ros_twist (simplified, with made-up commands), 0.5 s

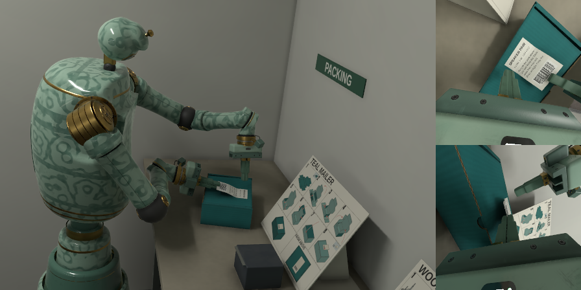R 439 100 103, 98 8 -20, 20 -1 98, 0. L 540 143 124, 6 -23 -97, -96 -30 1, 0. Base. Camera 359 -1589 869, 4 94 -34, 100 -1 10

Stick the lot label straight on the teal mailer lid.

right_twist: {linear: {x: -0.002, y: 0.000, z: -0.017}, angular: {x: 0.00, y: 0.00, z: 0.00}}
right_gripper: {position: 0.014}
left_twist: {linear: {x: -0.003, y: -0.084, z: -0.074}, angular: {x: 0.00, y: 0.00, z: -0.01}}
left_gripper: {position: 0.000}
cmd_vel: {linear: {x: 0.000, y: 0.000}, angular: {z: 0.000}}
